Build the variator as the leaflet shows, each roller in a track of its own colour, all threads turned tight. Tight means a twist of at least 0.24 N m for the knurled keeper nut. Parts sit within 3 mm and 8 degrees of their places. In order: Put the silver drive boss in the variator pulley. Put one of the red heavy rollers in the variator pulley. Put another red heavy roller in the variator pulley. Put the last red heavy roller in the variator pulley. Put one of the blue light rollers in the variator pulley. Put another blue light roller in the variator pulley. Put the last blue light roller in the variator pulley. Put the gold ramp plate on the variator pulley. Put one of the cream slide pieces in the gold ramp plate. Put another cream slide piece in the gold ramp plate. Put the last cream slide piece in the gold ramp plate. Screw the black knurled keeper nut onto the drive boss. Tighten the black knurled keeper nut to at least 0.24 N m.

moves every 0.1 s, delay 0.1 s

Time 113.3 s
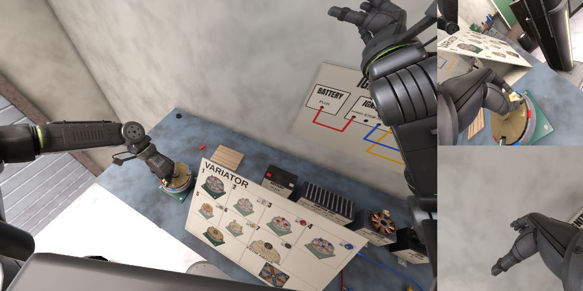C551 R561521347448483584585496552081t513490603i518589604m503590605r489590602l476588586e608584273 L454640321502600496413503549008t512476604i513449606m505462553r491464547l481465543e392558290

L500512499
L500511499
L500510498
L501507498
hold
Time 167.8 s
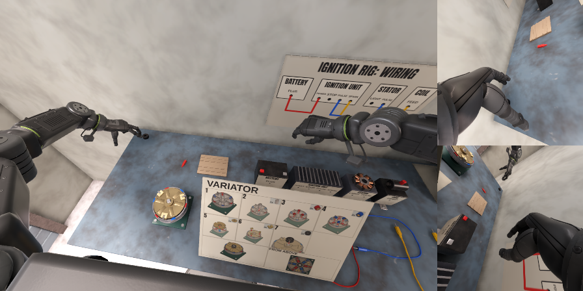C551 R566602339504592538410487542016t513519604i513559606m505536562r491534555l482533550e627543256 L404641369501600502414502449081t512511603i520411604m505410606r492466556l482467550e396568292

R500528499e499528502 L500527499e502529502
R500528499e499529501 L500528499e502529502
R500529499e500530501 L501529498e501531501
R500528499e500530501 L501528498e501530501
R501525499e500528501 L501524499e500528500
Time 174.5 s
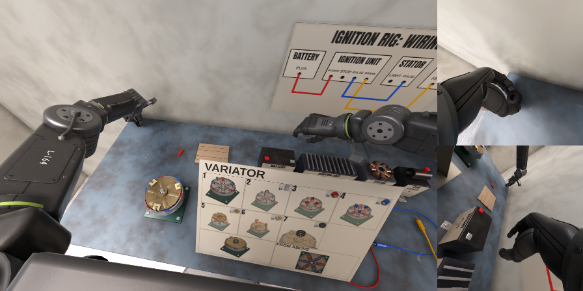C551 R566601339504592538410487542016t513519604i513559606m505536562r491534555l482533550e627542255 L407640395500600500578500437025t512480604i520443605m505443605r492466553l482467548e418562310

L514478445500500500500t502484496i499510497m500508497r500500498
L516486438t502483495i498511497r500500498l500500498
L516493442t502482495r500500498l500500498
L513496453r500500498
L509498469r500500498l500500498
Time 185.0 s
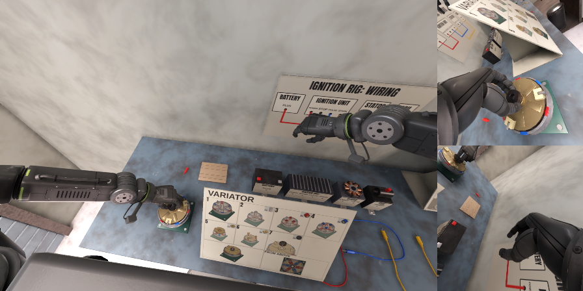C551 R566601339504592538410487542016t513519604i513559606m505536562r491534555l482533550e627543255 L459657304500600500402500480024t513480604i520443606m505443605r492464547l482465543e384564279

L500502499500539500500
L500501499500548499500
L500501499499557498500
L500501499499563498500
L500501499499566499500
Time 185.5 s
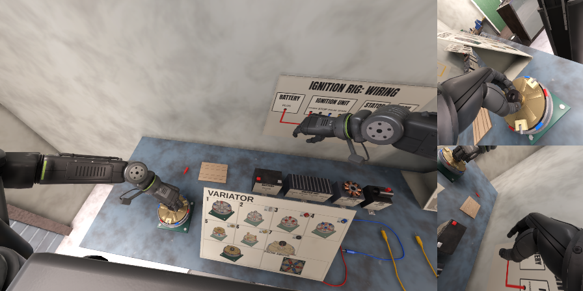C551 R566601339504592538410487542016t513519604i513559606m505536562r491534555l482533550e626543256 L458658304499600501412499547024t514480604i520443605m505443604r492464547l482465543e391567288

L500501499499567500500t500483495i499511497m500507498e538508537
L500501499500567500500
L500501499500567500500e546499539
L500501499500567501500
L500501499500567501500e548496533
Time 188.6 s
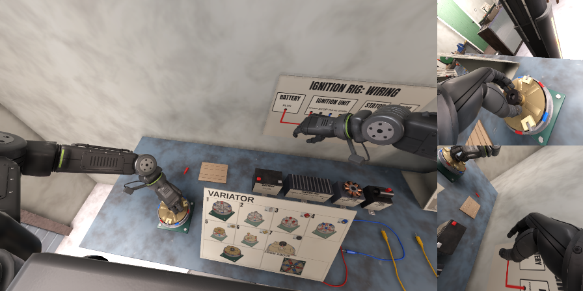C551 R566601339504592538410487542016t513519604i513559606m505536562r491534555l482533550e627543255 L458658304499600500410499544037t512486605i520436606m505436605r492466553l482467548e392565289

L499499499501440499500l500500501e474503463
L501499498501445498500e478511462
L503498497501449498500r500500501l501500501e480519458
L503498497501450498500
L501498498501447499500
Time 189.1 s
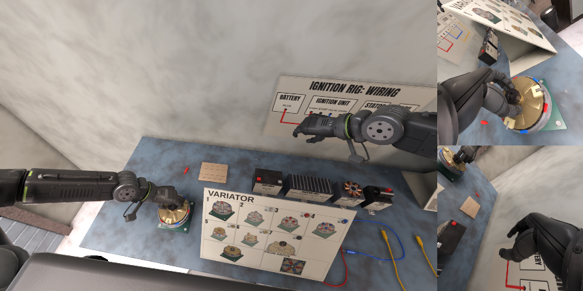C551 R566601339504592538410487542016t513519604i513559606m505536562r491534555l482533550e627543255 L459658303498600499405498470037t512486605i520436606m506436605r492466555l482467549e383569274

L500498500502442499500
L500497502503436499500l500501501
L500496503504434499500
L500496503504448499500
L500496502504468499500
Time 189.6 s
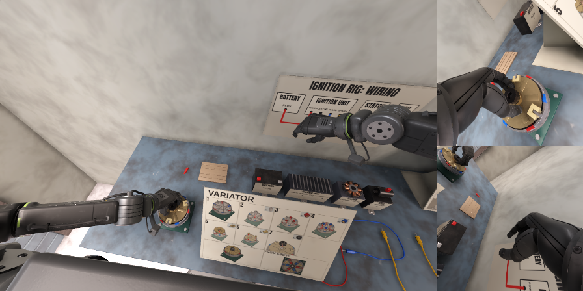C551 R566601339504592538410487542016t513519604i513559606m505536562r491534555l482533550e627543256 L459658304499600498454498411037t512486605i520436606m506435605r492466556l482468550e383581263

L500498501
hold
hold
hold
L500500499t500497500i500503500m500502501
Lt500494500i500506500m500505501
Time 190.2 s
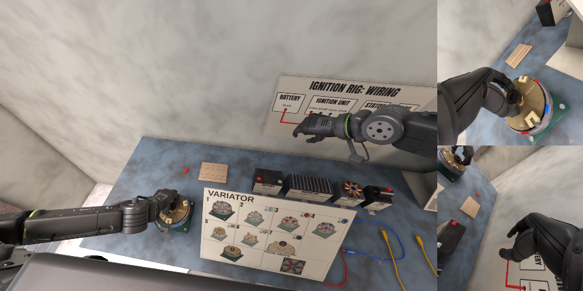C551 R566601339504592538410487542016t513519604i513559606m505536562r491534555l482533550e627543256 L459658304500600500466500406037t512486605i520436606m506436605r492466556l482468550e384583262

L500501499m500505500
L500500499500502500500t500494500i500506500m500506500
L500500499500512500500t500499500i500506500m500506500
L500500499500524500500t500498499i500502499m500501499
L499501498499541500500t501490498i499504499m500504498r500500499l500499499
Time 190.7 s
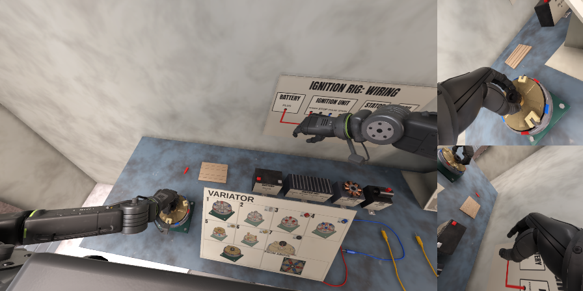C551 R566601339504592538410487542016t513519604i513559606m505536562r491534555l482533550e627543256 L459658304500600500463500407027t512481605i520442606m506441606r492466556l482468550e384583262

L499501498499554500500t501483496i499507498m499506497r500500497l501500498
L499499499500558499500t501480494i499510497m499509497
L499499500500557498500t501483495l501500498
L500498501501553498500r500500498l501500498
L499498502501551499500m501510497r500500498
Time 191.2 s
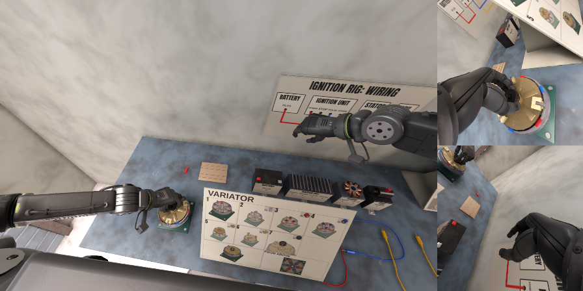C551 R566601339504592538410487542016t513519604i513559606m505536562r491534555l482533550e627543256 L459659303498600499414498449023t513478604i521443605m504441605r492466553l483467548e382573268

L499498502501549499500r500500498l500500498e515485536
L500498502500553499500
L501498501500560499500t499484495r500500498l500500498
L501498501499566498500
L501498500499569498500e532511537
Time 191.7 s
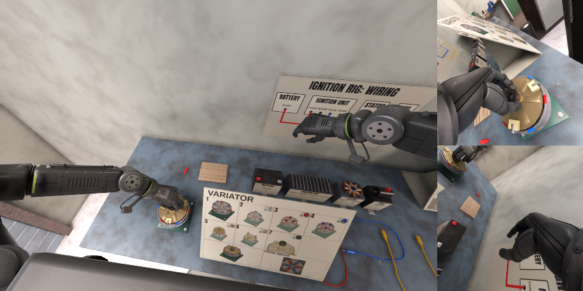C551 R566601339504592538410487542016t513519604i513559606m505536562r491534555l482533550e626543256 L458659304498600501404498527024t514479604i521443605m505441605r492466550l482467545e388569283

L502498500499569498500r500499498l500499499
L502498500499569499500e541504542
L502498500499570500500
L502498500500570501500e547496541
L503498499500570501500e553489542
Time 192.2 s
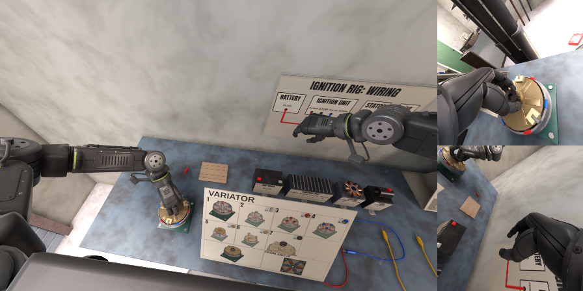C551 R566601339504592538410487542016t513519604i513559606m505536562r491534555l482533550e627543255 L458659304501600501464500593024t514479604i521444605m505442605r492465548l482466544e403571298

L502498499500570501500t497482495m500508497r499499499l500499499e556482541
L502498499500570501500e558477538
L502498499500569501500e557478532
L502498499500555502500
L502498498500534502500
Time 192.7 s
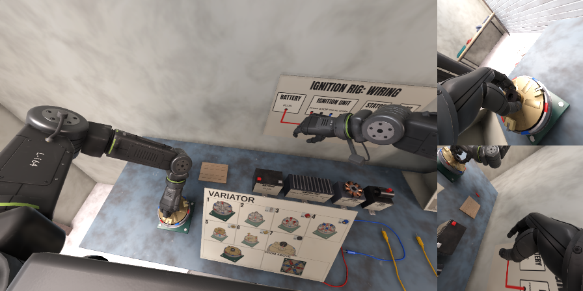C551 R566601339504592538410487542016t513519604i513559606m505536562r491534555l482533550e627542255 L458658304502600500554499584024t515479604i521444605m505442605r491465547l482465543e423563311

hold
L501498498500506500500t495483495r500499499
hold
hold
Lt497485496i498508498m500508498
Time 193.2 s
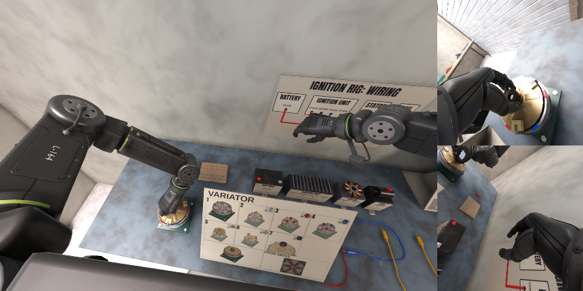C551 R566601339504592538410487542016t513519604i513559606m505536562r491534555l482533550e627542254 L458658304501600500570500571024t513479604i521443605m505441605r491464547l482465543e425563312

L501497498t499493498i499504499m500504499
L501497498500499500500t501500500i500499500m500500499
L501497498500495500500t500501500i500499500m500499500
L501498498500487500500t500502500i500498500m500498500
L500499498500477500500t499502500i500498500m500498500
L500500499500461500500t500504500i500497500m500496500e479504491
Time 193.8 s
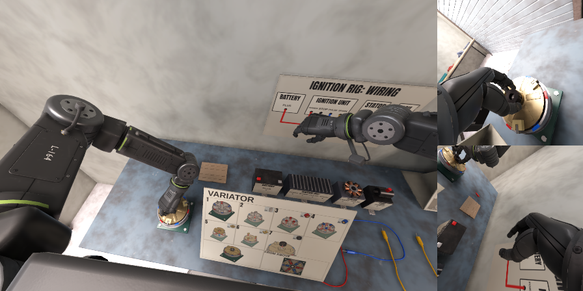C551 R566601339504592538410487542016t513519604i513559606m505536562r491534555l482533550e626543255 L458658304501600500567500574028t514481604i522441605m505439605r491464547l482465543e424563312

L499500499500448500500t499504500i499495500m500497500r500501503l500500502
L498500500500438500500i499496500l500501503
L498500500500433500500i499498500r500502506l501502505
L499499499500431500500i499500500r500501503l500501503
L499499499500430500500l500500503
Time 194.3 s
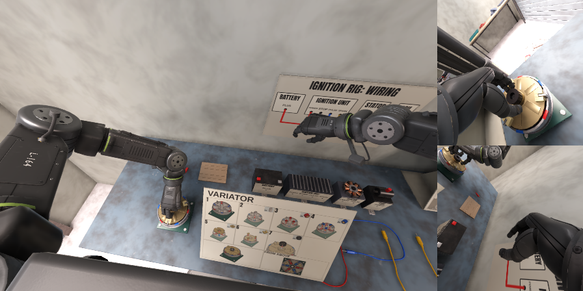C551 R566601339504592538410487542016t513519604i513559606m505536562r491534555l482533550e626543255 L458658304500600500497500600037t513485604i521436605m505436605r491466551l482467547e409565304

L499499499500430500500r500500502l500500501
L499499500500430499500l500500501
L499499499500430499500l500500501e460497461
L499499499500431499500r500500502
L499499499500435499500l501500501e470495465
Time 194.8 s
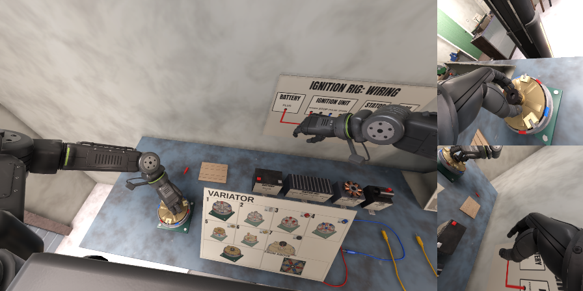C551 R566601339504592538410487542016t513519604i513559606m505536562r491534555l482533550e627543255 L459658304499600501417499556037t513486604i520436605m505436605r491466554l481467549e392565289

L499499499501440499500e475500466
L500498499501455498500
L502497498501473498500
hold
hold
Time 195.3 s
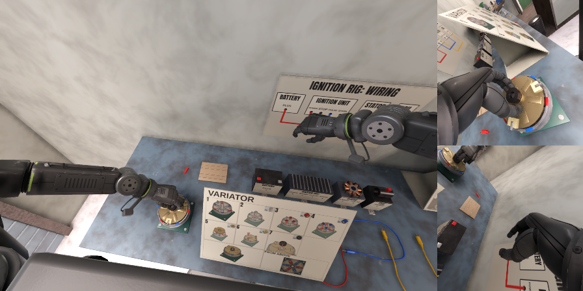C551 R566601339504592538410487542016t513519604i513559606m505536562r491534555l482533550e627543256 L458658305499600500400499493037t513486604i520436605m505436605r492466555l482467550e386565281

L501500499500498499500
hold
hold
Lt500499500i500502500m500501500
L500500498t500495500i500505500m500505500
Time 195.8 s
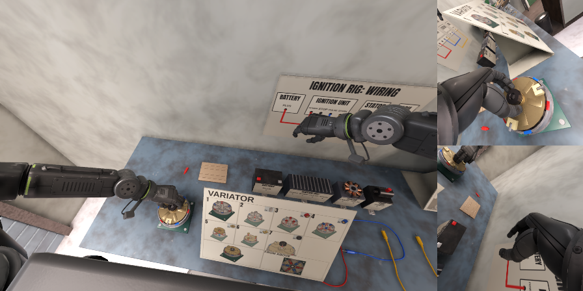C551 R566601339504592538410487542016t513519604i513559606m505536562r491534555l482533550e627543255 L458658304500600500400500491037t513486604i520436605m505436605r492466555l482467550e385565280

Li500505500
L500500499500502500500t499495500i500506500m500505500
L500500499500512501500t499496500i500506500m500505500
L500500499500525500500t500501500i500501500m500505500
L500500499500542500500t500497499i499503499m500502499
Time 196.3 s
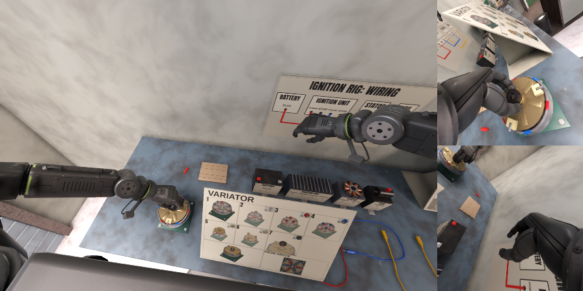C551 R566601339504592538410487542016t513519604i513559606m505536562r491534555l482533550e627543256 L458658304499600500400499497027t513481605i520441606m505442606r492466555l482467550e386565281

L500500499500556499500t501490498i499507498m500504498r500500499l500500499
L500500498500565499500t501483496i499510497m500507497r500500497l500500498e527511531
L500499498500569499500t501482495i499511497m500508497
L500499499500571499500m500509497l501500498
L500499499499571500500r500500498l501500498e543505539
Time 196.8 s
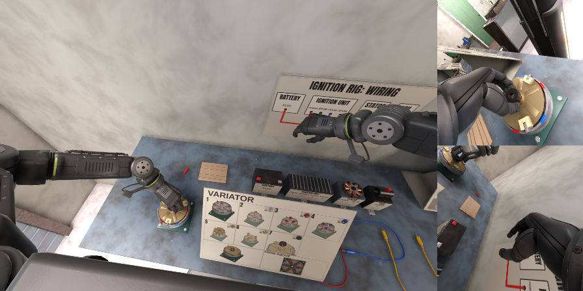C551 R566601339504592538410487542016t513519604i513559606m505536562r491534555l482533550e627543255 L458658304500600501420499561025t512480604i521442605m505443605r492466553l482467548e393568289

L500499499499571501500r500500498
L500499499500571501500t502483495r500500498l500500498e549495538
L500499499500571501500e553488538
L499499500500571501500t502482495r500500498l500500498e557481537
L499499500500571501500e555479532
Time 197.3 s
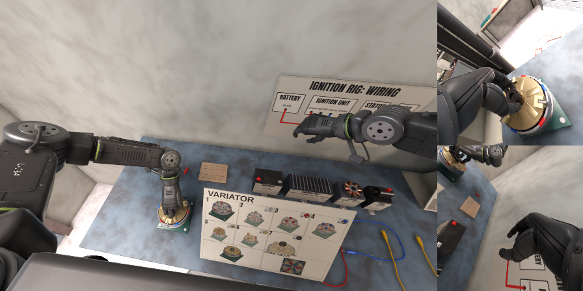C551 R566601339504592538410487542016t513519604i513559606m505536562r491534555l482533550e627543255 L459659304501600500514500599024t513480604i521443605m505444605r492466550l482467545e414567306

L499499500501567501500e554477527
L499499500501549501500m500507497r500499498l500499499
L499499500500529501500
hold
hold
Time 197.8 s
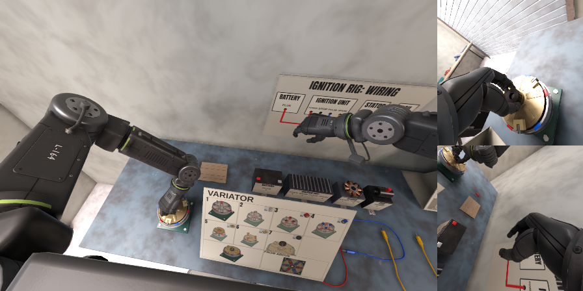C551 R566601339504592538410487542016t513519604i513559606m505536562r491534555l482533550e626543255 L458658304500600500574500567024t513479604i521442605m505443605r492466548l482466543e427562313

L499499500
hold
Lt501487497i498508498m500506498r500499500
L499498500t500496499i499503499m500502499
Lt500501500i500499500m500499500r500501500
L499498500501498499500t500501500m500499500r500501500
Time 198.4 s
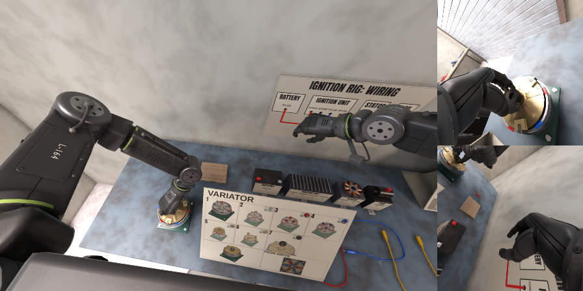C551 R566601339504592538410487542016t513519604i513559606m505536562r491534555l482533550e626543255 L458658304500600499577501564026t513480604i520441605m505442605r492465548l482466543e428561314

L499498500501495499500t500502500i500498500m500499500
L499499499500486500500t500502500i500498500m500498500
L499499499500476500500t500504500i500495500m500496500r500500501l500500501
L499500499500460500500i500497500m500496500r500501502l500500502e479504492
L499500499500445500500r500501505l500501502
